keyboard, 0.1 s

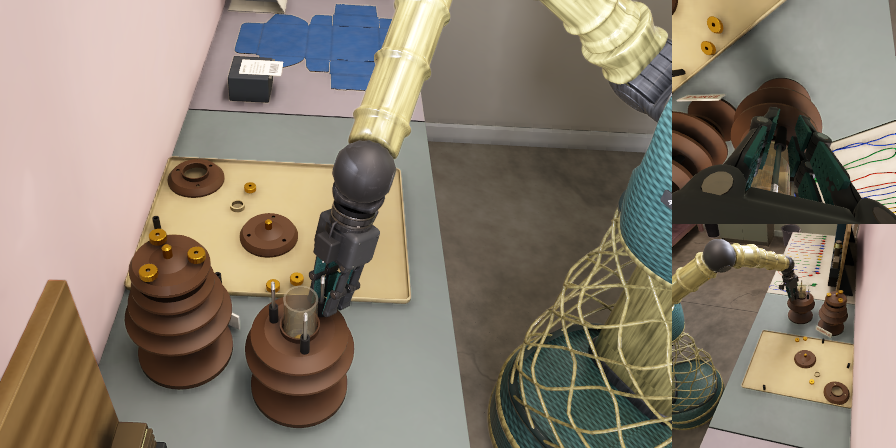R 27 769 646, -16 98 -15, 67 0 -74, 24. Base. Camera 1765, 3 69 73, 100 -5 0

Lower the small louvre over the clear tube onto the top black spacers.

> r7
